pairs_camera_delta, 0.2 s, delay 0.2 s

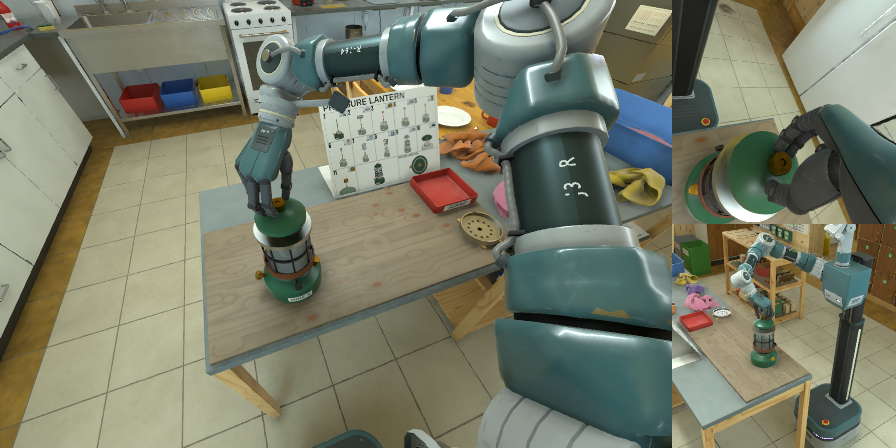R -108 -41 501, 1 66 75, -44 67 -59, 32, tips 15 23 124, 23 70 125, 6 70 125, -10 41 66, -21 39 60. Base. Head -20 48. Camera 626, 0 -67 -74

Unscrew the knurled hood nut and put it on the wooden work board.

position x=+1 y=+0 z=-2 rotation rx=+0.2 ry=+31.6 rz=+36.7 grip=-14 thumb thumb_x=+0 thumb_y=+10 thumb_z=+0 index index_x=+0 index_y=-9 index_z=+0 middle middle_x=+0 middle_y=-10 middle_z=+0 ring ring_x=+0 ring_y=+0 ring_z=-1 little little_x=+0 little_y=+0 little_z=+0 | base forward=+0 left=+0 turn_left=+0.0
